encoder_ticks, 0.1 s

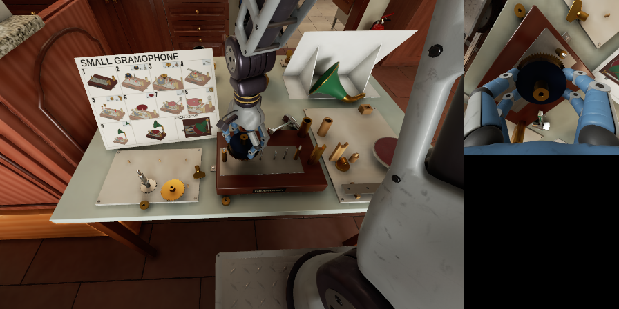R joints -20 17 130 0 34 -24, 682 137 121, 0 0 -100, 71 70 0, 65, tips 20 -41 146, 18 40 146, -18 40 146, -18 -40 146. Torso joints 339. Base. Head -3 53. Camera 309 187 555, 61 -3 -79, -4 -100 0
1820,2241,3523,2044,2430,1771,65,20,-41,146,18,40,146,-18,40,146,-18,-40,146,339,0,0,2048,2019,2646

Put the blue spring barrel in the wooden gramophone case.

1821,2262,3529,2043,2402,1772,50,18,-7,137,21,-9,127,-15,-8,128,-15,9,128,339,0,0,2048,2019,2646
